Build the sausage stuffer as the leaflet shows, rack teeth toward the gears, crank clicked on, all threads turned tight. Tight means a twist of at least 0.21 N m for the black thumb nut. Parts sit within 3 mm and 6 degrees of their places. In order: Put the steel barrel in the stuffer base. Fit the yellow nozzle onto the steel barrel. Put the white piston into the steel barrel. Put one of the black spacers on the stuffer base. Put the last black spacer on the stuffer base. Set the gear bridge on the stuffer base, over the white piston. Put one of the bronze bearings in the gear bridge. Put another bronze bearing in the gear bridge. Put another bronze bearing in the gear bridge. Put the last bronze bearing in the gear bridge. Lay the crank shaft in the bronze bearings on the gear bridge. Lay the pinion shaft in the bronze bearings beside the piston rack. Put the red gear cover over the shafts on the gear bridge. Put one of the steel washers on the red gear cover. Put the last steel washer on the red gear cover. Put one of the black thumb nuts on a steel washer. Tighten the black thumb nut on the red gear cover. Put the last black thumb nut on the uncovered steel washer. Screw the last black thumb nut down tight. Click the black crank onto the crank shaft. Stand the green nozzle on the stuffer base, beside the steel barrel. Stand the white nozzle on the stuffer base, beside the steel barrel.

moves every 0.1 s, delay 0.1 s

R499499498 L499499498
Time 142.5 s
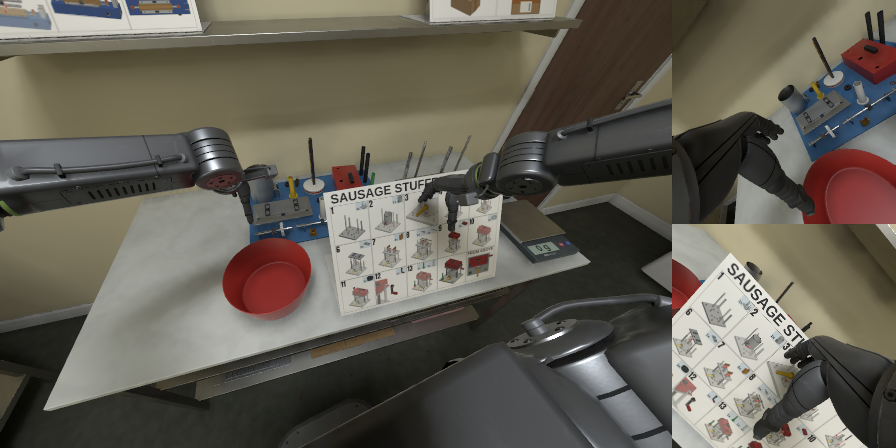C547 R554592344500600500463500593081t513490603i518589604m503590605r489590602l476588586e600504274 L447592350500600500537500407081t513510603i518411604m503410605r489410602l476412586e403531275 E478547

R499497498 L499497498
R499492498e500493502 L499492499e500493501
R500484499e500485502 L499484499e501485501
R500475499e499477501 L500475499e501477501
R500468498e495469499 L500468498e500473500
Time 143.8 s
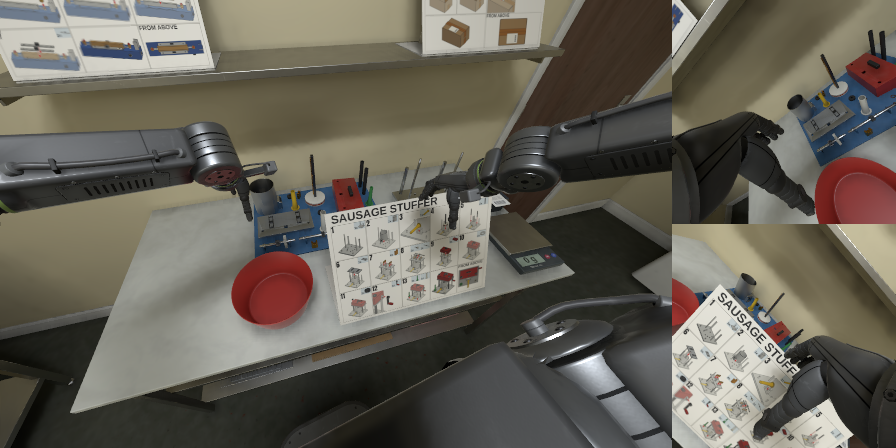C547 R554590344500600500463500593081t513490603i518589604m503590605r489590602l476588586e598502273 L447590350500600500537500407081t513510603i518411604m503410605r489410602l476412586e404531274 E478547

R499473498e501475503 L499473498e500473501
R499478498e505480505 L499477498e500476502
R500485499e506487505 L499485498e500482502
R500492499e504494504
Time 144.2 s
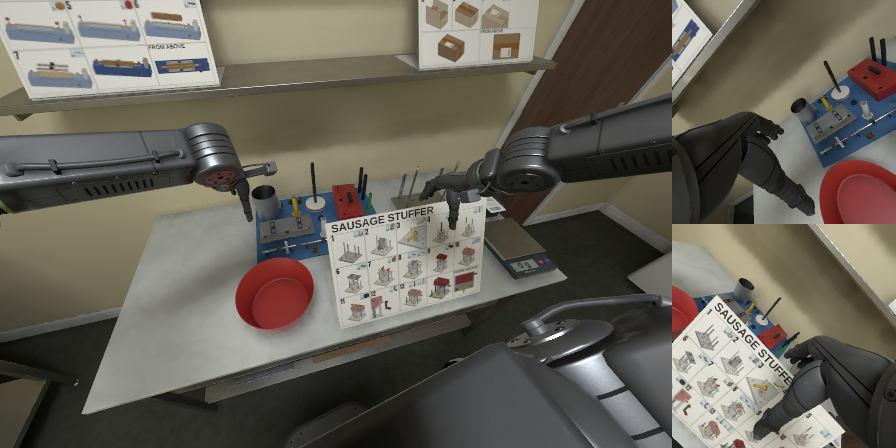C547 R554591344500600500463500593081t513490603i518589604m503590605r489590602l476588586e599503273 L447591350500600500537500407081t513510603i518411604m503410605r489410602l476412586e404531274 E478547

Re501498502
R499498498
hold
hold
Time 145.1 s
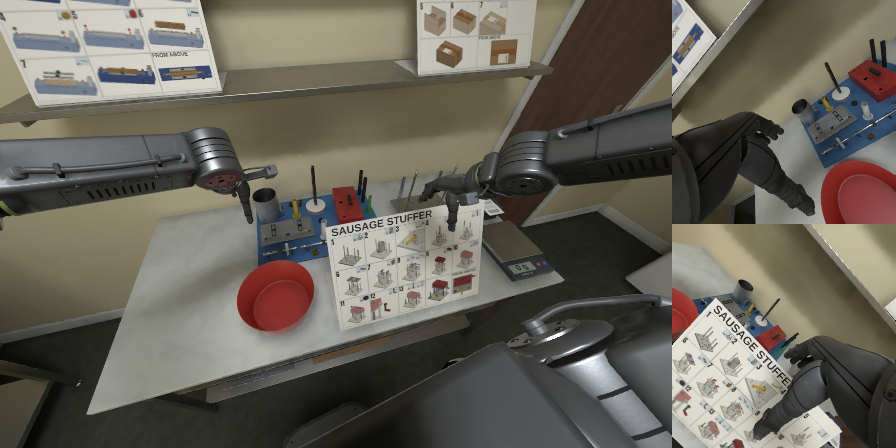C547 R555592344500600500463500593081t513490603i518589604m503590605r489590602l476588586e600504274 L447592350500600500537500407081t513510603i518411604m503410605r489410602l476412586e403531274 E478547

R510495502502507505500e516515491
R513495503502509506500e521522488
R515496504502511508500e525529487
R514498505501512510500e528536487
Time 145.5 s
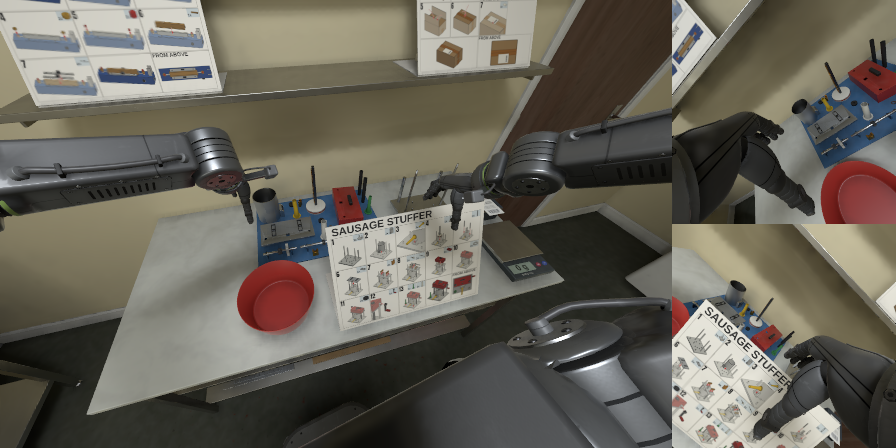C547 R557591345495600501469497595081t513490603i518589604m503590605r489590602l476588586e604508270 L447592350500600500537500407081t513510603i518411604m503410605r489410602l476412586e404531274 E478547

R511501506500512512500e529543489
R506504506499511513500e528550493
R498506507497509514500e526556499
R490507508496506514500e522559505
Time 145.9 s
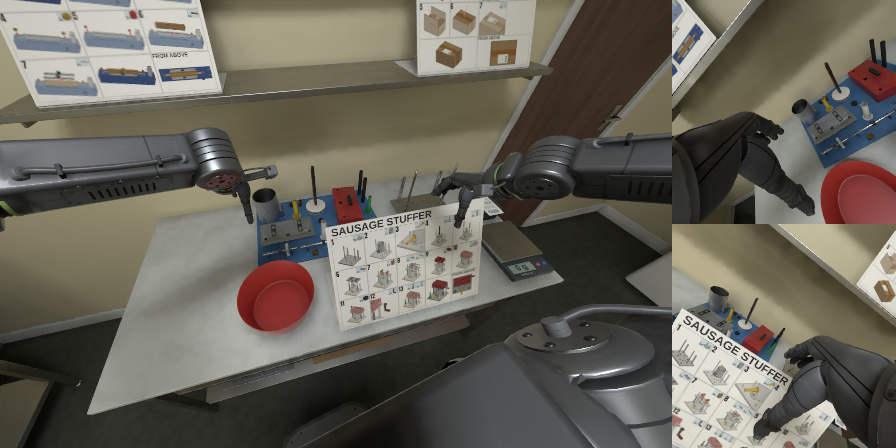C547 R561591347483598503482494598081t513490603i518589604m503590605r489590602l476588586e613521266 L447592350500600500537500407081t513510603i518411604m503410605r489410602l476412586e403531275 E478547

R479507509495503514500e516561515
R469506510495500513500e510560523
R460503511495497511500e503555532
R452498512495494508500e496547541
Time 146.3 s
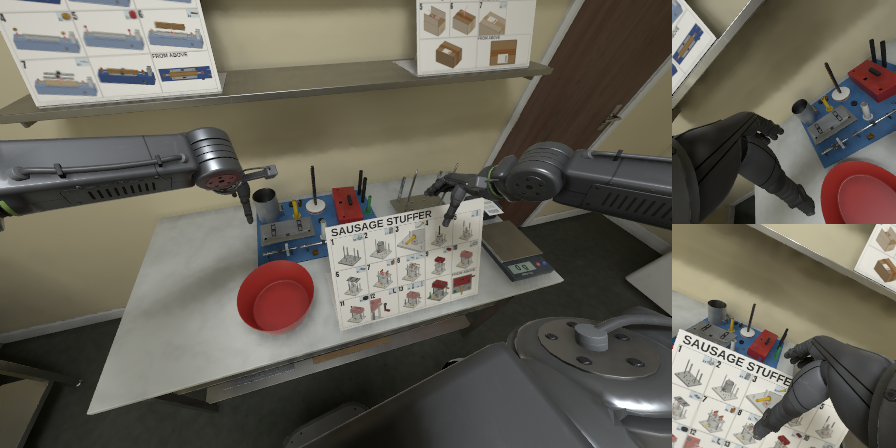C547 R556594351467595500489496599081t513490603i518589604m503590605r489590602l476588586e619540269 L447592350500600500537500407081t513510603i518411604m503410605r489410602l476412586e403531275 E478547

R447492511496491505500e489537547 Le501502501
R445486510497489501500
R446480508499487497500
R450475506501487494500e475500550 Le501501501
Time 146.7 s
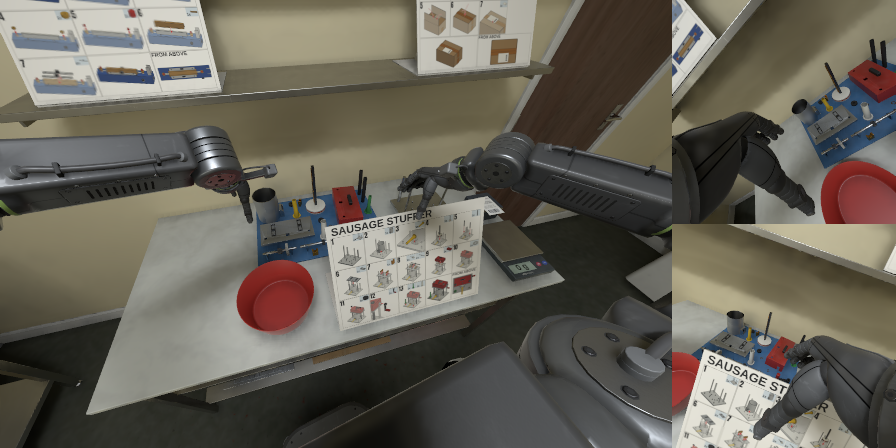C547 R540592354461592492480501598081t513490603i518589604m503590605r489590602l476588586e616552283 L447592350500600500537500407081t513510603i518411604m503410605r489410602l476412586e403531274 E478547

R455471504502488491500e473489545
R462467503504490488500e473477540
R469465503506492485500e472469536
R477465503507494484500e476466527
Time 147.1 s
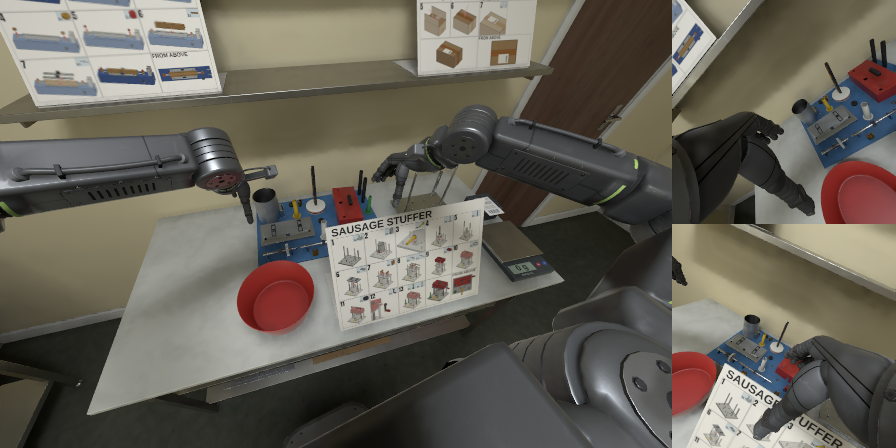C547 R525585356470595487467502594081t513490603i518589604m503590605r489590602l476588586e609552298 L447592350500600500537500407081t513510603i518411604m503410605r489410602l476412586e403532274 E478547

R484466503507496485500e477463520
R490468502507497486500e480465514
R495471501507499487500e483468509
R498475500506500489500e486472505
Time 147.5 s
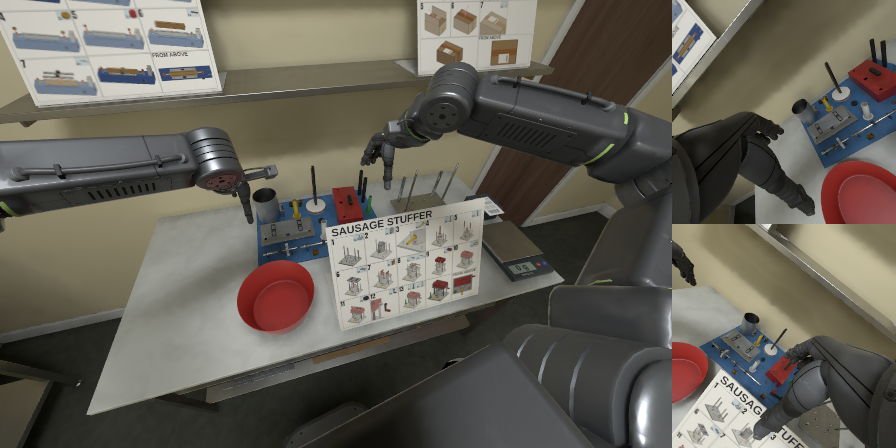C547 R520574358487599493462502593081t513490603i518589604m503590605r489590602l476588586e602541305 L447592350500600500537500407081t513510603i518411604m503410605r489410602l476412586e404532274 E478547

R499479500505501491500e489477503
R499485500504501493500e492483502
R500491499e493489502
R500495499501500498500
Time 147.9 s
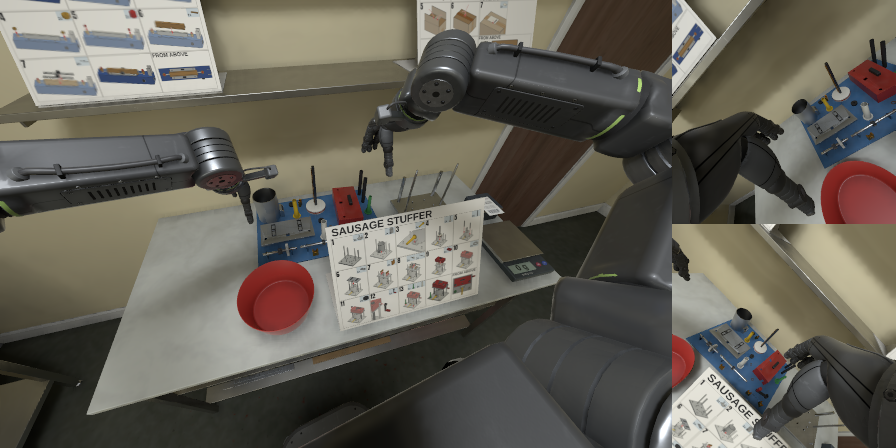C547 R520567359498600499463500593081t513490603i518589604m503590605r489590602l476588586e598533306 L447592350500600500537500407081t513510603i518411604m503410605r489410602l476412586e403532274 E478547

hold
hold
R499499498
hold
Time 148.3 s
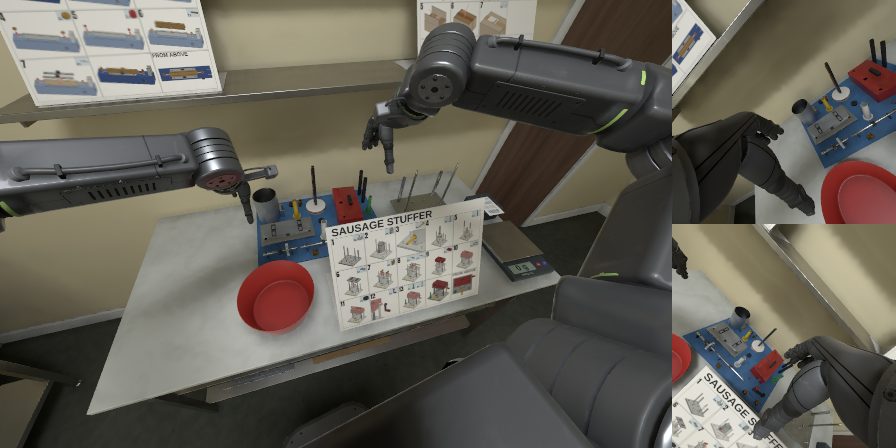C547 R520566359500600500463500593081t513490603i518589604m503590605r489590602l476588586e598532306 L447592350500600500537500407081t513510603i518411604m503410605r489410602l476412586e403532274 E478547

hold
hold
R499499497
R499498496
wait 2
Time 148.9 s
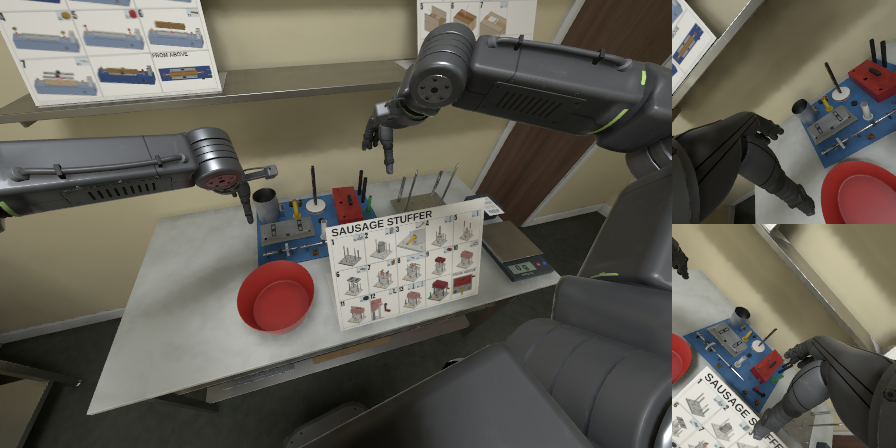C547 R520566359500600500463500593081t513490603i518589604m503590605r489590602l476588586e598532306 L447592350500600500537500407081t513510603i518411604m503410605r489410602l476412586e403532274 E478547

hold
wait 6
L499487498t500497501i500504501m500504500r500504500l500503502
L499473498t500491501i500509501m500510500r500510500l500507504
R499499498 L499457498t500488501i500512501m500512500r500512500l500509504e504478493
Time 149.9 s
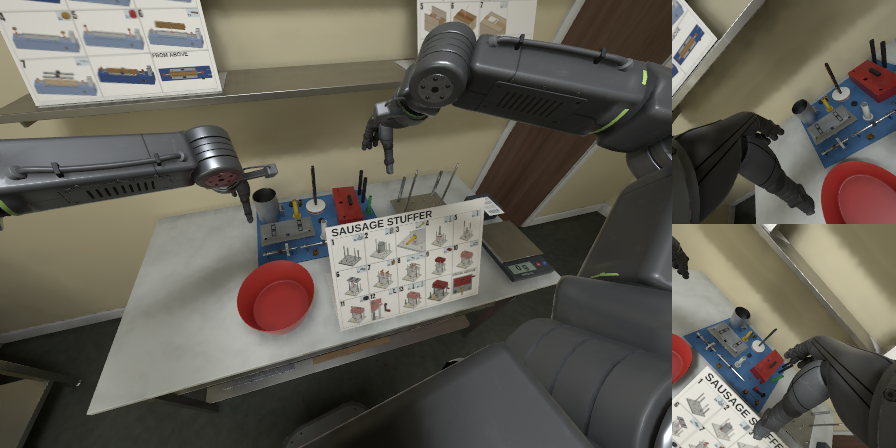C547 R520566359500600500463500593081t513490603i518589604m503590605r489590602l476588586e598532306 L447590350500600500537500407081t513509604i518414605m503413605r490413602l476414587e403531274 E478547

L500445498t500488500i500512500m500512500r500512500l501510504e509465489
L500439498t500489500i500511500m500512500r500512500l501509503e512462488
L500435498t500489500i500511500m500512500r500512500l500510501e515459486
L500434498t500487500i500511500m500512500r500512500l500513500e518459484
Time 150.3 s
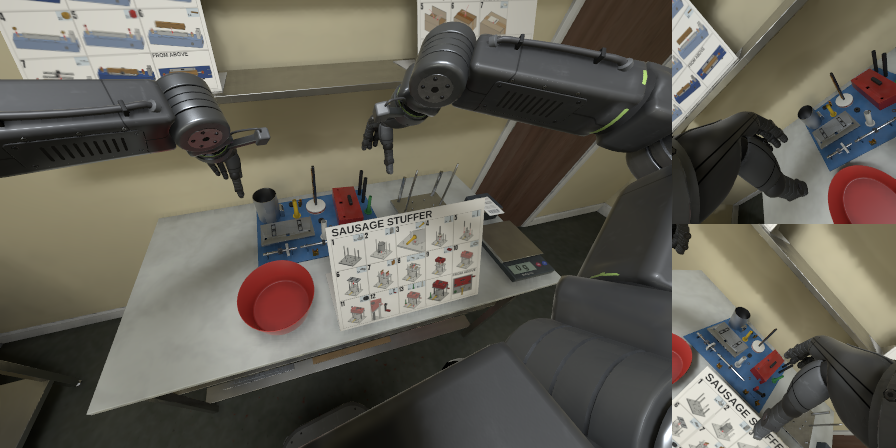C547 R520566359500600500463500593081t513490603i518589604m503590605r489590602l476588586e598532306 L447573350500600500537500407052t513494605i518429606m503429605r490429602l477426592e405522271 E478547

L500434498t500489500i500507500m500507500r500505500l500510500e520460484
L500435498t501489498i500506499m500503499r500505500l500505500e523462484
L499434498t500501500i500503500m500502500r500502500l500502500e522468486
L499434497t500501500i500501500m500501500r500503500e525471487
